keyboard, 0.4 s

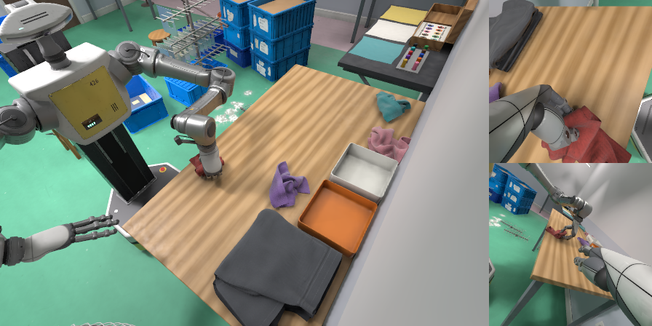R -513 680 269, 16 98 10, 83 -19 52, 39, tips 30 105 101, 29 155 104, 5 166 110, -18 153 110. L -196 767 601, -21 83 52, -32 -56 77, 11, tips 16 -38 133, 24 -64 135, 7 -66 135, -11 -63 132. Base. Camera 1601, -5 78 63, 100 7 0

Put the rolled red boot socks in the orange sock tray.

R> d12 r4 w8 k1 e4 j2 L> d5 r28 s9 k8 q1 l3 x11
